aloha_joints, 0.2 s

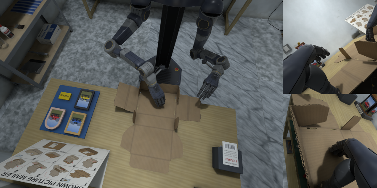R joints 25 72 -77 84 65 -63 8, 552 -3 816, 1 0 -100, 68 73 1, 85, tips 14 -3 125, 21 98 126, 4 97 124, -12 99 122, -28 99 105. L joints 67 11 -36 114 68 -64 -47, 502 249 877, 64 -30 -71, -64 30 -71, 96, tips 15 12 123, 21 -105 124, 4 -106 125, -12 -107 122, -27 -102 104. Torso joints 440. Base. Camera 898 -29 1668, -38 -9 -92, -19 98 -2
[1.162, 0.193, -0.636, 1.997, 1.179, -1.111, -0.821, 1.00, 0.015, 0.012, 0.123, 0.021, -0.105, 0.124, 0.004, -0.106, 0.125, -0.012, -0.107, 0.122, -0.027, -0.102, 0.104, 0.439, 1.253, -1.342, 1.459, 1.133, -1.103, 0.142, 0.89, 0.014, -0.003, 0.125, 0.021, 0.098, 0.126, 0.004, 0.097, 0.124, -0.012, 0.099, 0.122, -0.028, 0.099, 0.105, 0.440, 0.000, 0.000, 0.000]

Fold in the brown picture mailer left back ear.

[1.291, 0.012, -0.547, 2.041, 1.250, -1.256, -1.008, 1.00, 0.015, 0.012, 0.123, 0.021, -0.105, 0.124, 0.004, -0.107, 0.125, -0.012, -0.107, 0.122, -0.028, -0.104, 0.102, 0.441, 1.241, -1.351, 1.453, 1.131, -1.099, 0.135, 0.89, 0.015, -0.003, 0.125, 0.021, 0.098, 0.126, 0.004, 0.098, 0.125, -0.012, 0.099, 0.122, -0.028, 0.099, 0.105, 0.440, 0.000, 0.000, 0.000]
